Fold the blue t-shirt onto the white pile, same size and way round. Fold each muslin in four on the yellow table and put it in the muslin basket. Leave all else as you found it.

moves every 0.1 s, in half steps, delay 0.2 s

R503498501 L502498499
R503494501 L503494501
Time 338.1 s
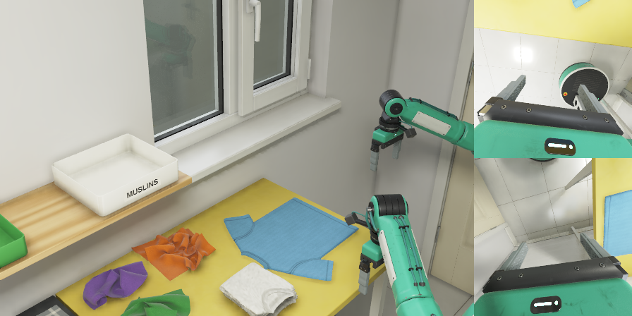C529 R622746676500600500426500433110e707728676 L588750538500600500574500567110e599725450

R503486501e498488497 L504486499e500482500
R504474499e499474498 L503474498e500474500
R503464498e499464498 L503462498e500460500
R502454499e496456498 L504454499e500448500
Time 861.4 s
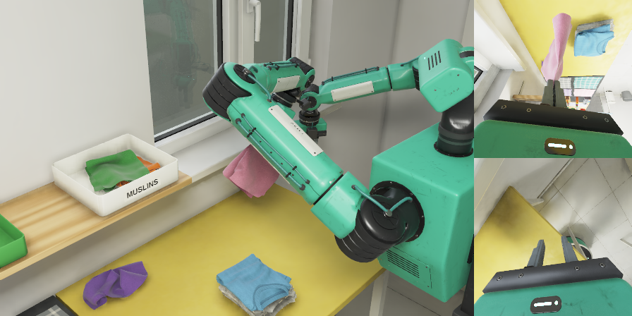C529 R559745688500600500598500521034e646662671 L512688608450584480539501408003e498622540

L480470478498526501500e486484459
L480470478498524501500
L480472478499522503500
L481474479499522503500
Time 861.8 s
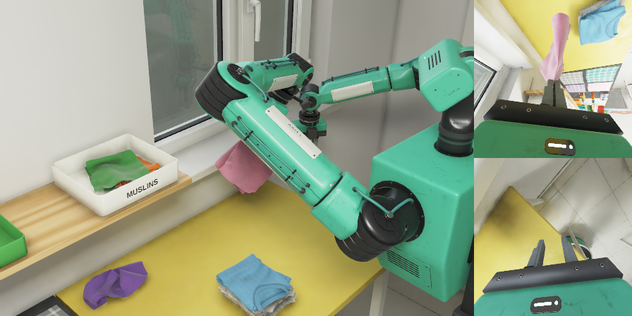C529 R559745688500600500598500521034e646662671 L507682604445583489521501402003e494618530

L484476480498520501500
L484476480498520501500
L482476481499520503500
L483478482499518503500
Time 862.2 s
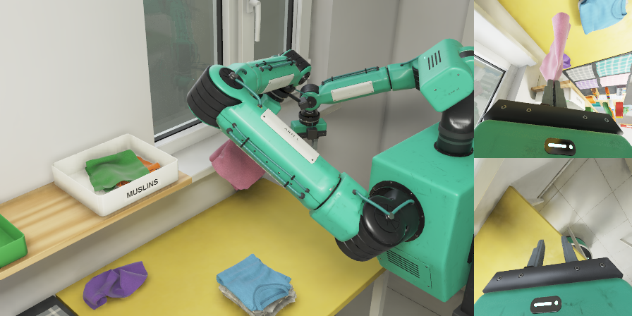C529 R559745688500600500598500521034e646662671 L503676600443582498505500400003e491617521

L487480485500516500500
L488480486500514500500
L488482486499514503500
L493490490
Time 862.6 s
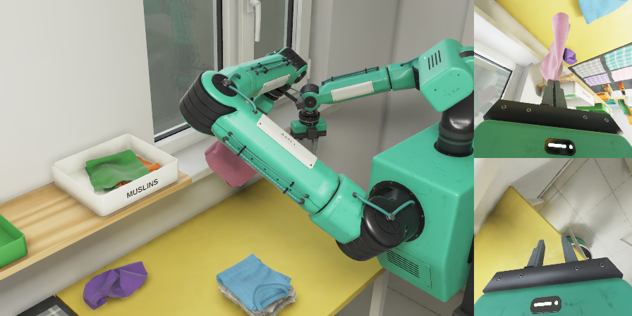C529 R559745688500600500598500521034e646662671 L499672597442581505491500400003e488617513

hold
hold
hold
hold
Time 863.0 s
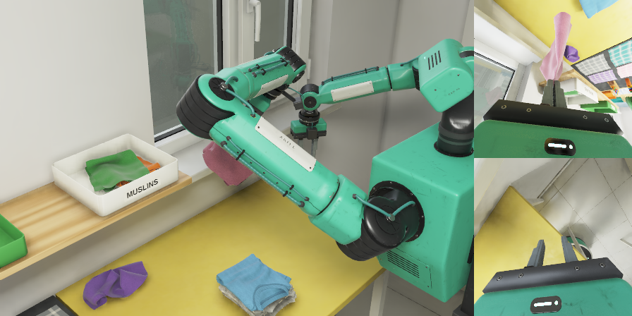C529 R559745688500600500598500521034e646662671 L498670595441581508487500401003e487617509

hold
hold
hold
hold
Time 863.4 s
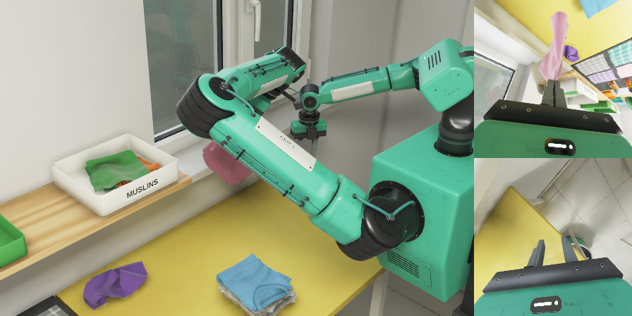C529 R559745688500600500598500521034e646662671 L498670595441581508487500401003e487617509

hold
hold
hold
hold
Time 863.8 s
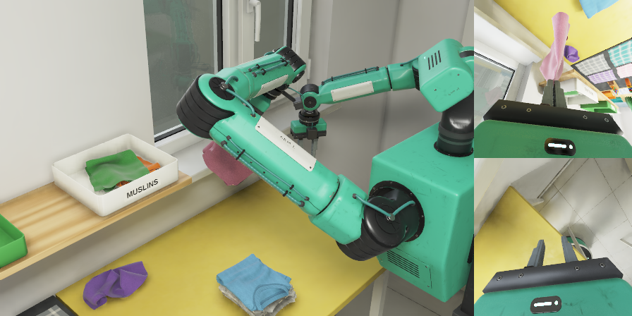C529 R559745688500600500598500521034e646662671 L498670595441581508487500401003e487617509

hold
hold
hold
hold
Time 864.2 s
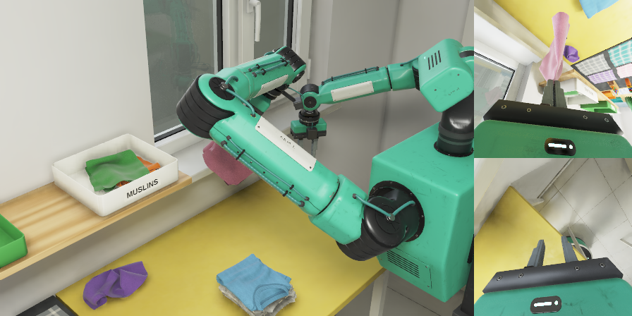C529 R559745688500600500598500521034e646662671 L498670595441581508487500401003e487617509

L493486490500502500500
L486474483500504500500
L483468478e498496470
L479464476500502500500e499496467
L475460474500504500500e494500463
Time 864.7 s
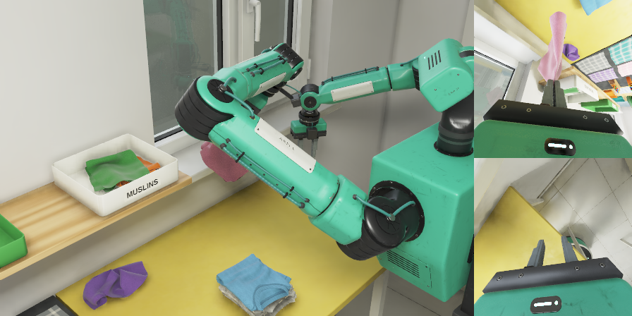C529 R559745688500600500598500521034e646662671 L496667593442581509485500401003e486617506

L472458470500504500500e493502461
L468456468500504500500e493502458
L466456465500506500500e494504456
L465456463500506500500
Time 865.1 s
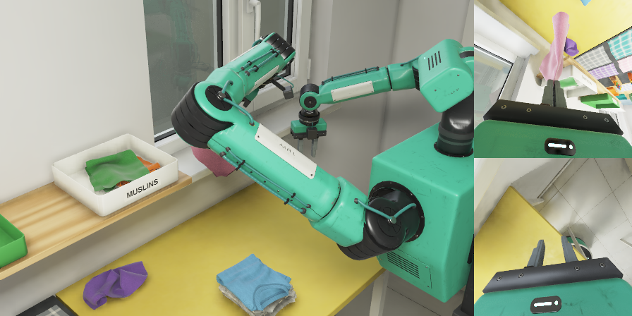C529 R559745688500600500598500521034e646662671 L490659588442581510483500402003e486616497

L461456461500504500500
L457458459500504500500
L456464457500506500500
L452468458500506500500
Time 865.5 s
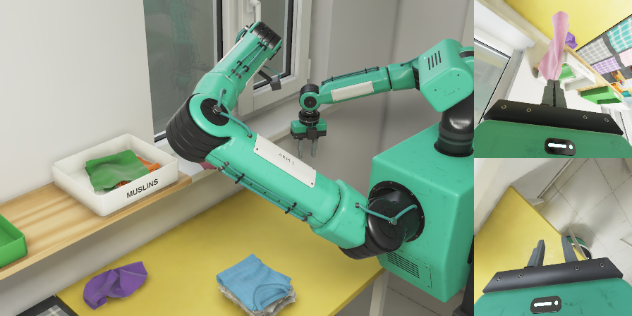C529 R559745688500600500598500521034e646662671 L481649580443581513479500402003e484617487

L446470460e496516459
L439472464500502500500e498514465
L432474469500504500500e494518473
L426474473e492518481
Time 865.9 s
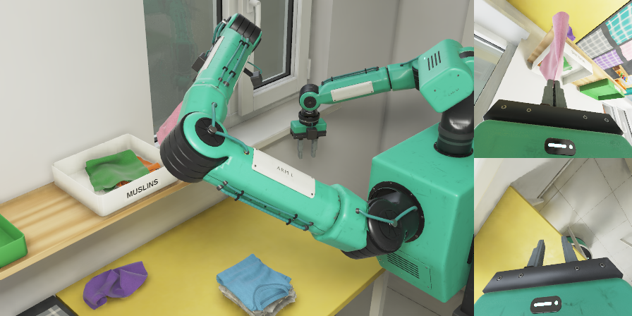C529 R558745688500600500598500521034e646663671 L469643571444581515475500403003e483621476

L423478476500502500500e494516487
L423482476500502500500e493516490
L424484474498504501500e493516490
L429488471e493516490
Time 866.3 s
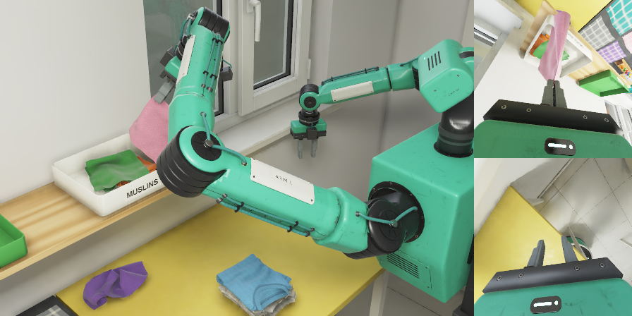C529 R558745688500600500598500521034e646663671 L452638566445582516473500404003e482625470

L434494468500502500500e494516487
L440500466
L445502465
L446506464
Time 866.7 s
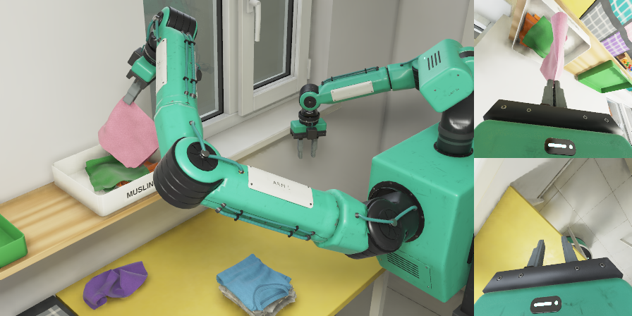C529 R558745688500600500598500521034e646662671 L436636560446582517471500404003e480629467

L450508466501502502500
L453512467
L458512471e498512489
L464512472e499508491
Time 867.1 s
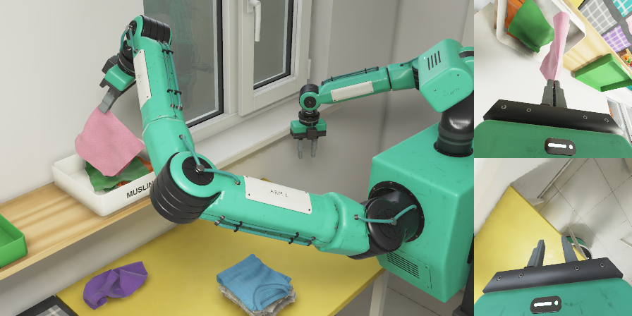C529 R558745688500600500598500521034e646662671 L424638552445582518470501405003e479634463

L469512475498502501500
L473512478
L478510481
L489504488
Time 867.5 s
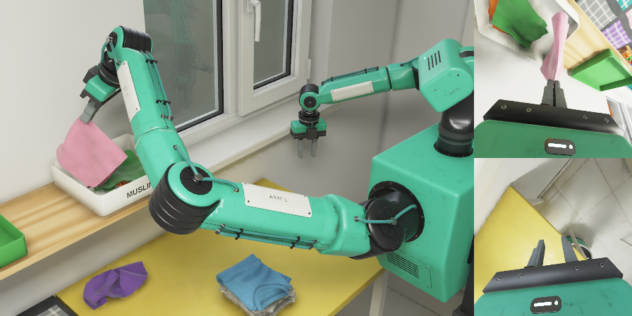C529 R558745688500600500598500521034e646662671 L415642546445582517469500405003e479637460

hold
hold
hold
hold
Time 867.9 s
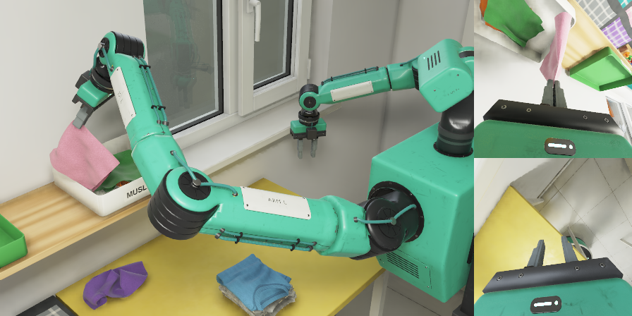C529 R558745688500600500598500521034e646662671 L412643544445582517469500405003e478638459

hold
L504496499
L506496501
hold
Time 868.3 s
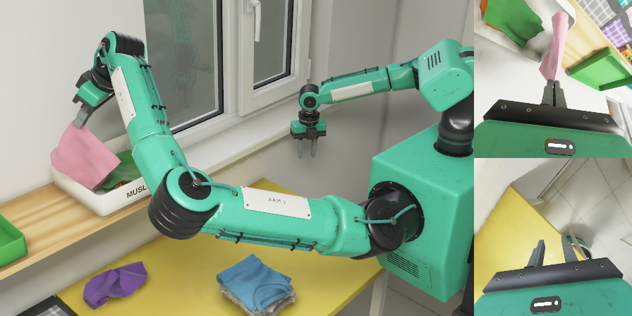C529 R558745688500600500598500521034e646662671 L412643544445582517469500405003e478638459

hold
hold
hold
hold
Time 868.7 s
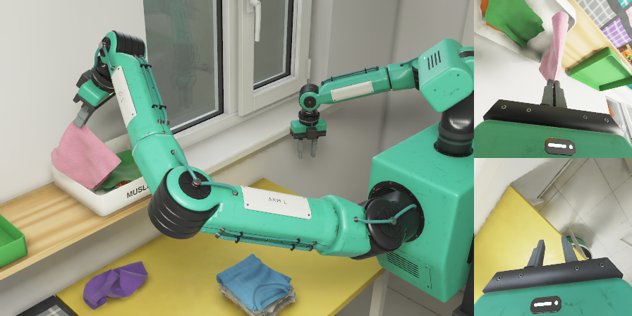C529 R558745688500600500598500521034e646662671 L413643545445582517469500405003e478638459

hold
hold
hold
hold
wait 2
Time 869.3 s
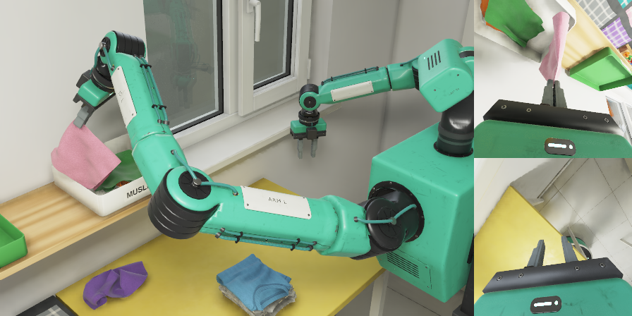C529 R558745688500600500598500521034e646662671 L413643545445582517469500405003e478638459

L504504499
L504510499
L502514499
L502516499
L503516501
L504516502
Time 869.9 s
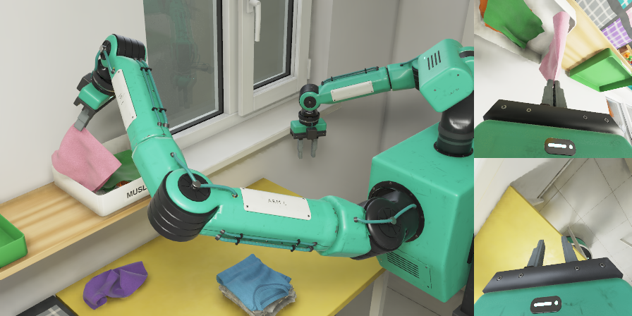C529 R558745688500600500598500521034e646662671 L413645545445582517470500405003e478639458

L504516502
L504518502
L505518504
L505518507
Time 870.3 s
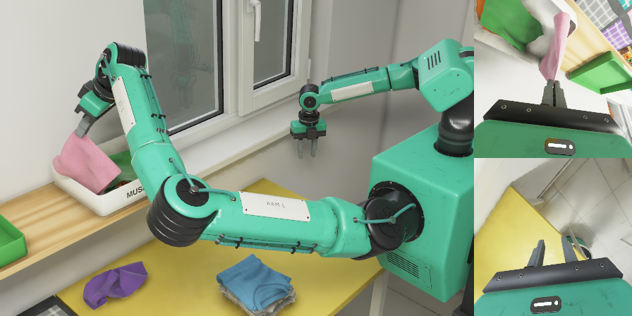C529 R558745688500600500598500521034e646662671 L412649545445582517470500405003e478641457

L506518513
L507518517498502501500e497494514
L508516519497502499500
L511514519497500499500
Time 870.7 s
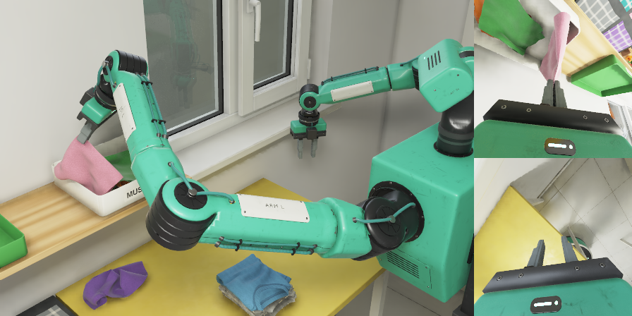C529 R558745688500600500598500521034e646662671 L413654547445582517470500405003e477643457

L510512522497500499500
L509510523496502501500
L510510525
L513510525498502501500
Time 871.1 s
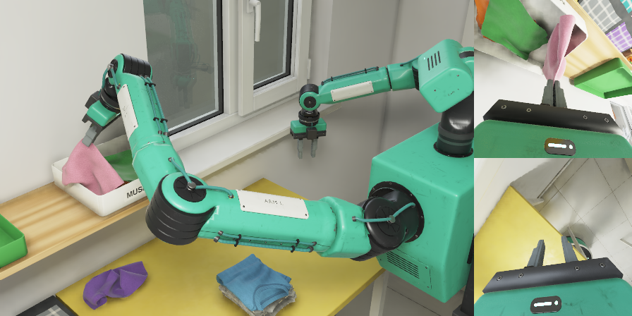C529 R558745688500600500598500521034e646662671 L414658551446582516469498405003e476642460

L513510525497502499500
L511510526
L511512526497502499500
L511512526497502499500
